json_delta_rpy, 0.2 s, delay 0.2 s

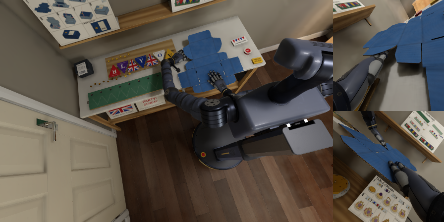R 420 8 690, 54 13 -83, 81 18 56, 32, tips 56 104 75, 27 145 94, 4 156 99, -18 147 94, -40 123 83. L 672 198 738, 20 -28 -94, -53 78 -35, 28, tips 55 -104 75, 26 -141 100, 4 -153 102, -18 -145 97, -39 -120 88. Base. Camera -86 407 1806, 33 2 -94, -24 -97 -10

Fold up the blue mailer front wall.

{"right": {"position": {"x": -3.6, "y": -0.8, "z": -1.2}, "rotation": {"roll": -0.8, "pitch": 3.7, "yaw": 0.4}, "index": {"index_x": -0.3, "index_y": -2.0, "index_z": 2.2}, "middle": {"middle_x": 0.7, "middle_y": -2.3, "middle_z": 2.6}, "little": {"little_x": -0.1, "little_y": -0.4, "little_z": 0.9}}, "left": {"position": {"x": 5.2, "y": -3.8, "z": 21.4}, "rotation": {"roll": -0.8, "pitch": -0.5, "yaw": -3.0}, "grip": 0.30, "index": {"index_x": -0.2, "index_y": 0.8, "index_z": 2.6}}}
